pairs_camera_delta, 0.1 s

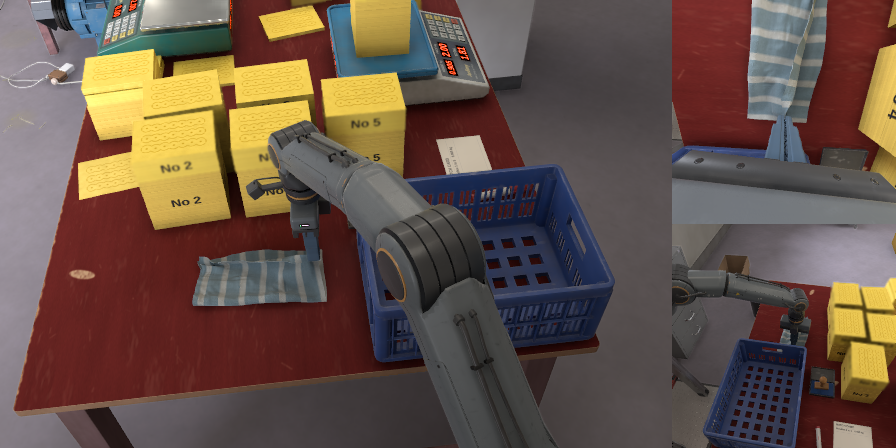R -44 56 1340, 8 67 73, -2 -74 68, 2. Camera 1082, -5 -67 -74

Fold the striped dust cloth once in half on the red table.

position x=+5 y=+5 z=+29 rotation rx=+0.2 ry=-3.6 rz=-3.5 grip=-2
